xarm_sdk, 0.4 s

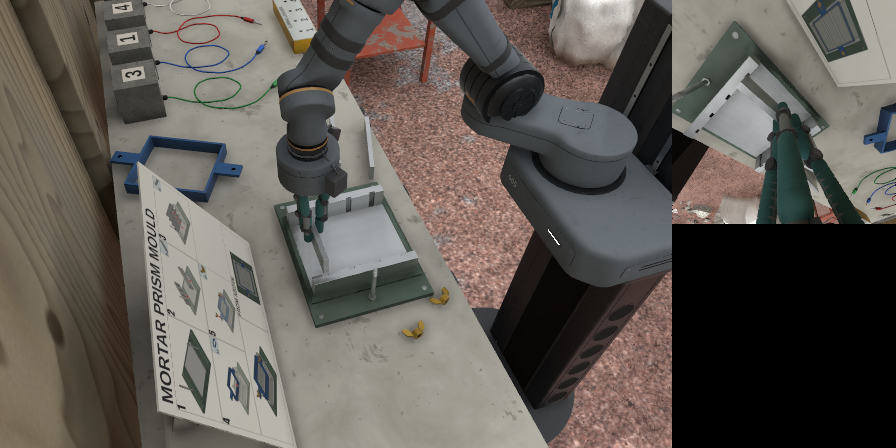R 498 -110 95, 0 0 -100, 100 0 0, 18. Base. Camera 669 530 894, -21 -61 -77, -95 31 1
arm.set_servo_cartesian([498.4, -109.9, 94.9, 179.9, 0.1, 89.9])
arm.set_gripper_position(117)
base.move(0.0, 0.0, 0.0)

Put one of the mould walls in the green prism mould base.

arm.set_servo_cartesian([499.4, -109.4, 90.6, 180.0, 0.1, 90.4])
arm.set_gripper_position(56)
